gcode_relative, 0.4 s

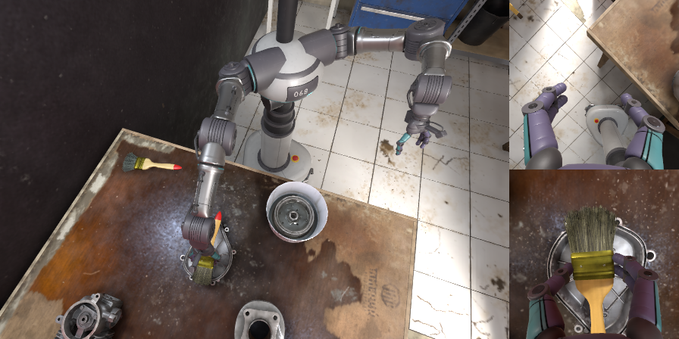R 435 -476 50, 27 -20 -94, -60 -80 0, 41, tips 0 -27 96, 8 24 97, -8 25 97. L 431 149 193, 38 -4 -93, -8 -100 0, 59, tips 0 35 96, 8 -35 97, -8 -34 97. Camera 556 -371 796, -38 17 -91, 44 90 -1

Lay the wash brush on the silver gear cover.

T1 G91 G1 X0.0 Y0.1 Z-10.1 A0.0 B0.0 C0.0 S26.2
T1 M100 (thumb) 0.0 -15.6 4.2
T1 M100 (index) 0.0 12.6 3.0
T1 M100 (middle) 0.0 13.7 3.1
T2 G91 G1 X0.0 Y0.0 Z0.0 A0.0 B0.0 C0.0 S58.9
